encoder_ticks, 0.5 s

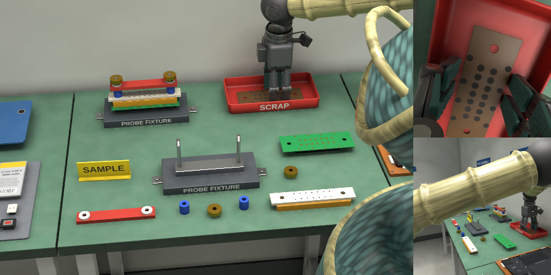R joints 119 48 48 87 -69 -73 -31, 823 -402 20, 0 0 -100, -87 50 0, 64. Torso joints 479. Camera -243 524 963, 66 -44 -61, -57 -82 -3
3405,2598,2592,3042,1261,1221,1691,64,479

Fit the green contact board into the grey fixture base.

3407,2600,2601,3041,1259,1211,1691,64,478
